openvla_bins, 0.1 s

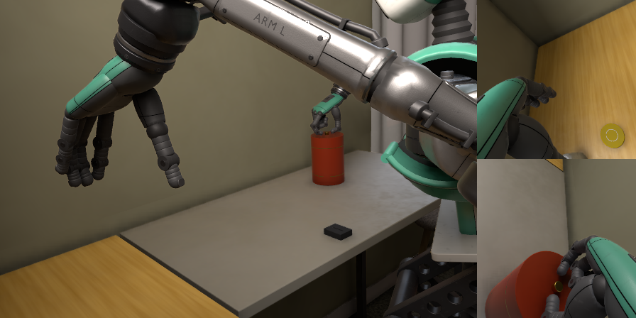R 290 -78 1445, 5 97 25, -94 13 -30, 17, tips 17 24 106, 17 68 108, 7 44 66, -10 43 58, -22 41 52. L -119 17 488, 10 96 25, 89 3 -46, 96, tips 15 12 123, 21 -106 124, 4 -106 125, -13 -107 122, -28 -104 102. Base. Camera 477, -8 -96 -26

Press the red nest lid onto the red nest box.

128 128 128 128 128 128 69 128 129 128 128 128 128 128 128 129 128 127 130 128 128 129 128 128 128 128 128 128 255 128 128 128 128 128 128 128 128 128 128 128 128 128 128 128 128 128 128
